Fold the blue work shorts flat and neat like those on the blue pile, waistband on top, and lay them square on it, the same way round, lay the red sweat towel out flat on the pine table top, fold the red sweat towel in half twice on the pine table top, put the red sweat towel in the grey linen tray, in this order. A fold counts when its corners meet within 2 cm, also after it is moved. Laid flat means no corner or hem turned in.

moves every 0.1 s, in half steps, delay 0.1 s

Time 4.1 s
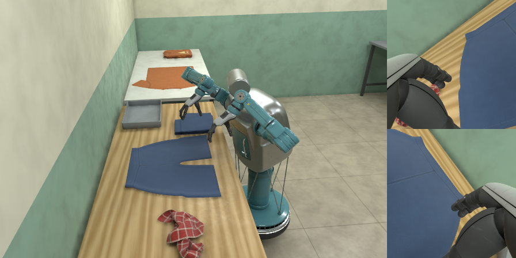C528 R494707680500600500407500464096t515488623i521606624m504606625e492668757 L530695593500600500593500537096t515512623i521394624m504394625e600682558

hold
B501503502
B504512506
B507523511
B511534516
B514544520
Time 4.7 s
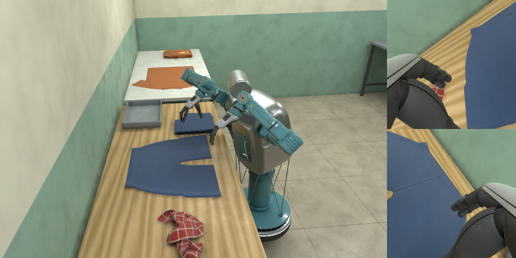C528 R496707667500600500408500461096t515488623i521606624m504606625e491669744 L534695581500600500592500540096t515512623i521394624m504394625e605682548

B516551524
B517556527
B517559528
B517560528
B517558528
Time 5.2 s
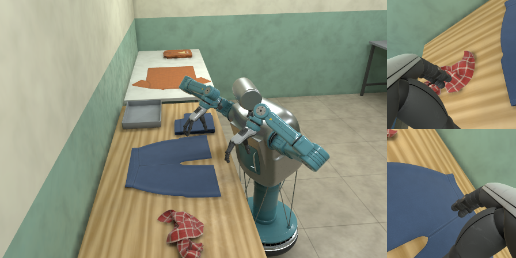C528 R503707622500600500413500451096t515488623i521606624m504606625e490668699 L550695541500600500587500549096t515512623i521394624m504394625e624682515

B516553526
B515547523
B512539519
B509530514
B506519509
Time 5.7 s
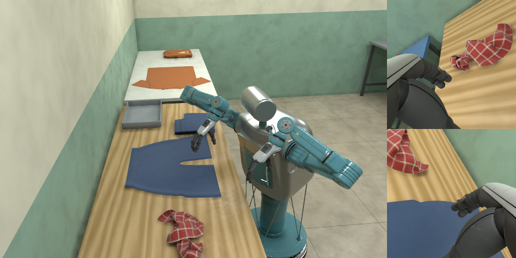C528 R512707587500600500417500444096t515488623i521606624m504606625e493668663 L566695511500600500583500556096t515512623i521394624m504394625e642682491

B503507504
hold
hold
hold
hold
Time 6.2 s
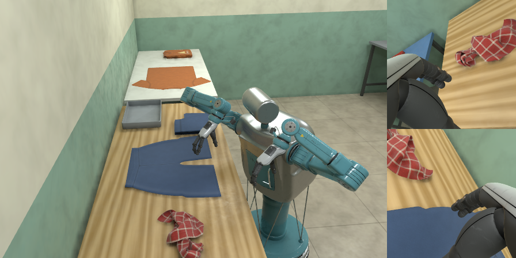C528 R513707585500600500417500444096t515488623i521606624m504606625e493668660 L567695509500600500583500556096t515512623i521394624m504394625e643682490

hold
hold
R488500500502498500500t500505501i500495501m500495500 L494502504500506500500t500496501i500505501m500505500
R474500498502494502500t500510501i500490501m500489500 L488504508500512500500t500490501i500510501m500511500
R466502498502492502500t500511501i500488501m500488500 L484504510500516500500t500490501i500512501m500512500
R464502500504492502500t500513500i500488500m500488500 L484504510500516500500t500488500i500512500m500512500
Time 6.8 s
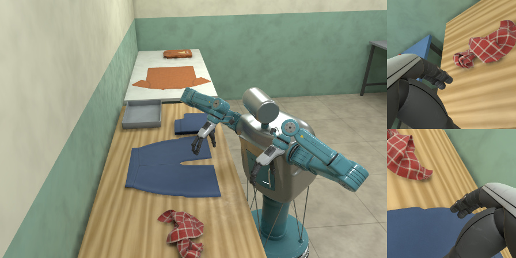C528 R509707585499600501419500441088t515495624i521597626m504599625e492671662 L566695510500600500586500551088t515505624i521403626m504401625e642682489

R462502500504492504500t500512500i500489500m500488500 L482506512500518500500t500488500i500511500m500512500
R460502497504492504500t500507500i500496500m500497500 L480508514500520500500t500496500i500501500m500501500
R456504497504490504500t500502500m500499500 L478508514500522500500t500486500i500508500m500505500
R452504497504490504500t500502500i500499500m500499500 L478508516500524500500t500497500i500503500
R450506499504490504500t500513500i500492500m500494500 L476510518500526500500t500490500i500507500
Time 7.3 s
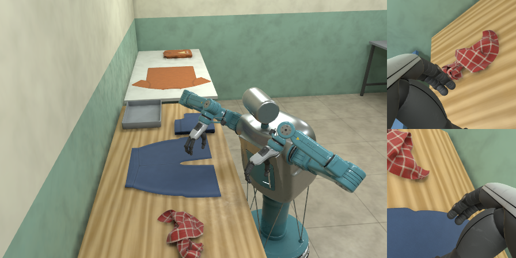C528 R498708585496600505424500435066t515507624i521587626m504589625e490675665 L560697513500600500594500534061t515490625i521415626m504413625e639682489

R448506499504488504500t500502500i500499500m500498500 L476512518500528502500t500503500i500499500
R446508497504486506500t500504500i500498500m500498500 L476516520502528500500
R444510497504488506500t500495500i500502500e496514510 L474516520502528500500
R444510497504488506500e496514512 L472516522500530500500
R442510497504486506500e496514508 L472518522500532500500e482500498
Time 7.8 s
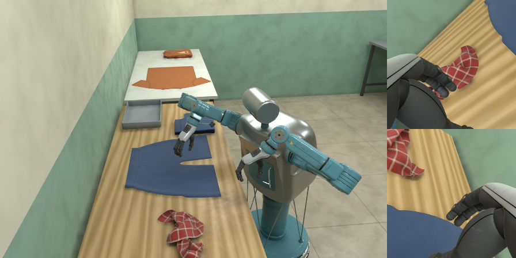C528 R483710584491599508432500427058t515512625i521584626m504585625e488680668 L553701519500600500600500509060t515491625i521416626m504415625e634684487

R440512497504486504500 L474520524500534500500
R442514497504486506500 L474520524500534502500
R442516497504486506500 L472522526502534502500
R440516497504484506500 L472524526500534500500
R440516497504484506500 L474524528500536500500
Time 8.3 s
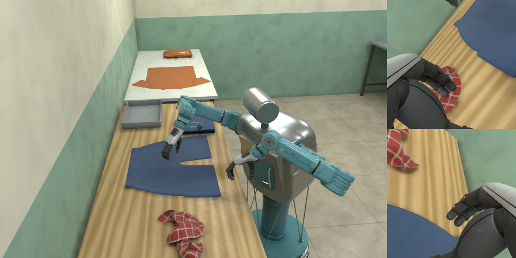C528 R467714584485598511443500418060t515510625i521584626m504585625e487685669 L546706525500600500597500477060t515491625i521416626m504415625e627685487

R442516497502486506500 L474524528500536500500
R444516497502486506500 L474526528500536500500
R444518497502486508500 L474526528500536500500
R446520495502484508500e496512494 L476528528502534500500
R448520495502484506500e496508490 L476530528502534500500
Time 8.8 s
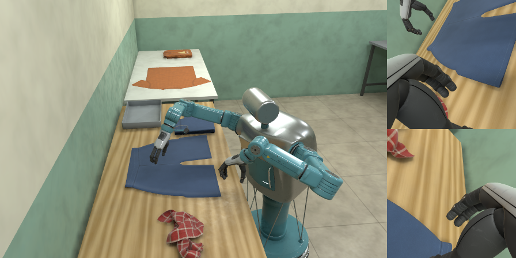C528 R451718583478597511455500411060t515510625i521584626m504585625e485689668 L538713533500600500584500445060t515491625i521416626m504415625e616689486

R450522497502486506500 L478530530500536502500
R452526497502486506500 L478532528500534502500e460512505
R454528497502486506500 L478532528500534500500
R454528497502488506500 L480534528500534500500
R456530497502488504500 L480536528500532500500
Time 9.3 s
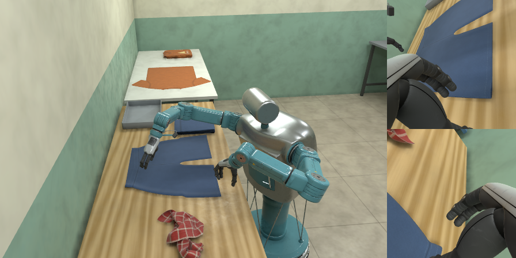C528 R437725582471595510468500405060t515510625i521584626m504585625e484694665 L532722541500600500561500421060t515491625i521416626m504415625e604693488

R460528497500488504500 L482536526500530500500
R462528498500488504500 L484534526500528500500
R464530500502488504500 L484532526500528500500
R466528498502490504500 L484532524500528500500
R468528498500490504500 L486532522500526500500
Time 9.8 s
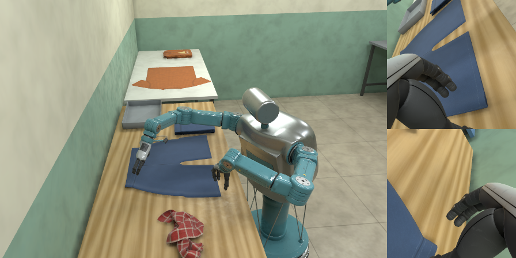C528 R426733581467594508479501402060t515510625i521584626m504585625e483699660 L527732548500600500537500407060t515491625i521416626m504415625e593699491

R472526498500490504500 L488530522500524500500e470510516
R474524500500492504500 L488528520500522500500
R476522498500492504500 L490526520500520500500
R478522500500492502500 L492526518500518500500
R482520500500494502500 L492520514500516502500
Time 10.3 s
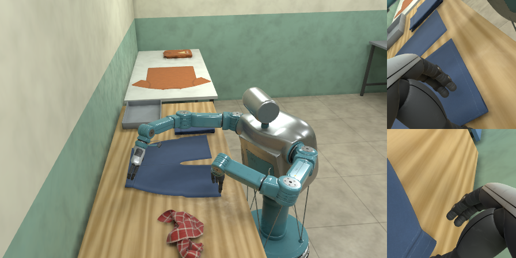C528 R419740581464593505487500401060t515510625i521584626m504585625e483703656 L524739553500600500516500401060t515491625i521416626m504415625e585703496

R484516500500496502500 L494518514500514502500
R490510500500498502500 L496510508500508500500
hold
L500500500
hold
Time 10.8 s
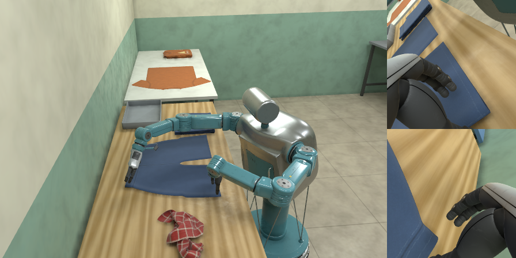C528 R416743581463593504490500401060t515510625i521584626m504585625e483704654 L523742556500600500508500400060t515491625i521416626m504415625e582705497

R500500498500498500500t500503500i500498500m500497500 Lt500498500i500502500m500503500
R498506498498496500500t500505500i500493500m500492500 L500506502t500492500i500508500m500508500
R496512498498496500500i500490500m500495500 L502512504t500498500i500501500m500501500
R492516498496494500500t500504500i500496500m500495500 L504516504t500488499i500507499m500504499
R492518498494492500500t500504500i500496500m500495500 L504518504t500498500i500504500m500504500
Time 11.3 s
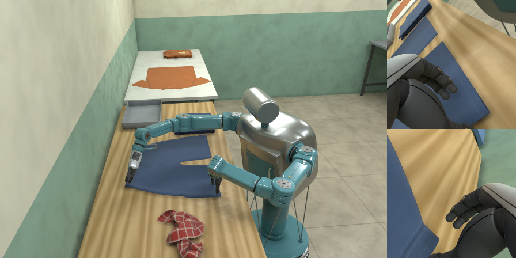C528 R415744580462593502492499400049t515514625i521577626m504579625e483706653 L523744556500600500508500400052t515487625i521420626m504420625e583706497

R492520498496492500500t500504500m500496500 L504520504t500496500i500505500
R492520498496494500500t500504500 L502522506t500501500i500501500m500501500
R494522498498496500500t500504499i500496499m500498499 L502522504t501488498i500507499m500503499
R496522498498496500500t500501500i500499500m500499500 L502522502t500499500i500501500m500502500
R500520498t500501500 L502520500t500495500i500504500m500503500
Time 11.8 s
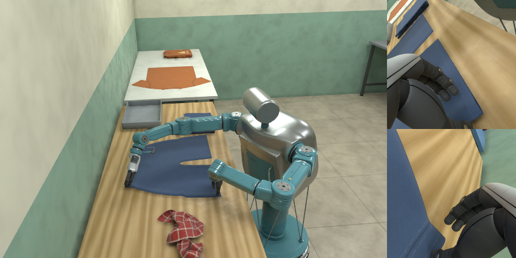C528 R413750579463593496499495400039t515520624i521573625m504574625e483710651 L524750558500600500508500400036t516477624i521428625m504425625e583709497

R500518500m500501500 L500520500t499504501i500498501m500501501
R500514502 L500516500i500498500
R498514500 L500512500i500498500
R500512500 L500510500e500498500
R500510500 L500510500m500499500
